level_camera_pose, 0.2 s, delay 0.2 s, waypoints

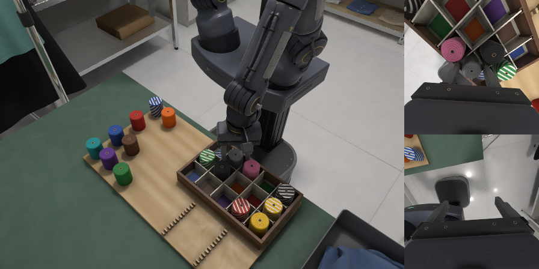R -214 520 1030, 0 100 0, -66 0 75, 110. L 86 708 529, -1 100 0, -100 -1 -2, 57. Base. Camera 780, -1 76 65, 100 1 0
R447630507500600500434500575110 L522677382499600500400499498057 B500500500

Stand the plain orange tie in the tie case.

R447630508500600500434500575110 L518670385500600500400500498057 B499500500
